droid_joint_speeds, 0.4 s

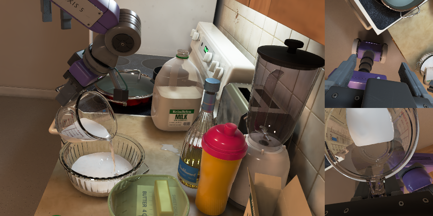R joints 47 13 10 102 4 84 -147, 288 -347 1109, -20 59 -78, -94 -35 -2, 25. L joints -40 37 0 73 -15 84 44, 422 -80 1218, 0 0 -100, 0 -100 0, 94. Torso joints 291. Camera -69 -924 1423, 70 57 -44, 67 -74 11

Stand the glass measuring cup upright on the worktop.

[-0.18, -0.29, 0.08, 0.33, -0.23, -0.43, 0.21, 1.00, 0.00, 0.00, 0.00, 0.00, 0.00, 0.00, 0.00, 0.00, 0.000]
